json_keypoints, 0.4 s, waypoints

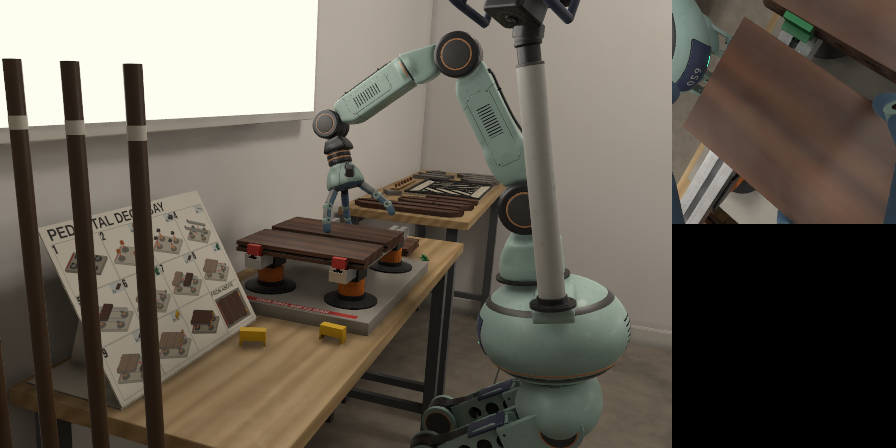R 353 58 169, -37 18 -91, 93 4 -37, 142, tips 0 -95 139, 69 48 144, -77 46 141. Base. Camera -104 1478 499, 33 -92 -22, -94 -35 5
{"arm": {"points": [396.6, 36.6, 278.5, 277.3, 55.0, 198.5, 428.1, 61.0, 139.3], "thumb": [0.0, -94.6, 138.7], "index": [69.2, 47.8, 143.8], "middle": [-76.8, 46.4, 141.5]}, "base": [0.0, 0.0, 0.000]}

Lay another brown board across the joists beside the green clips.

{"arm": {"points": [397.2, 50.1, 278.4, 277.8, 68.3, 198.5, 428.5, 74.7, 139.2], "thumb": [0.0, -95.4, 138.6], "index": [82.5, 47.4, 139.1], "middle": [-75.9, 43.9, 142.0]}, "base": [0.0, 0.3, 0.000]}
